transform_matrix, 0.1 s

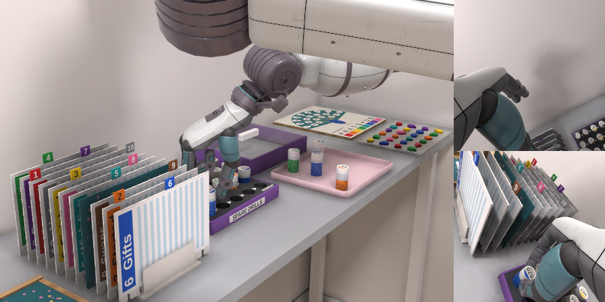R 786 30 874, 0 0 -100, 77 64 1, 9, tips 21 37 153, 23 78 154, 9 55 79. L 831 66 1325, 0 0 -100, -100 0 0, 119, tips 22 14 152, 30 -130 154, 6 -130 154. Camera 145 890 1325, 54 -78 -33, -82 -57 0
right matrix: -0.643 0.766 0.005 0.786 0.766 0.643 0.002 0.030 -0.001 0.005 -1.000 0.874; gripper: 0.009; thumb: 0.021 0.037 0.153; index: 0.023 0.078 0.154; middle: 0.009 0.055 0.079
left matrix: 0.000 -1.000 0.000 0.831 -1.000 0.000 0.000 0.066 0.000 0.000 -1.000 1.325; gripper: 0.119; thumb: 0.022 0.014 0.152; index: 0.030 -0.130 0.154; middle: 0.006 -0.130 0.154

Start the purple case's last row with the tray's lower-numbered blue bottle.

right matrix: -0.643 0.766 0.005 0.786 0.766 0.643 0.002 0.030 -0.001 0.005 -1.000 0.858; gripper: 0.000; thumb: 0.021 0.038 0.153; index: 0.023 0.077 0.154; middle: 0.009 0.055 0.078
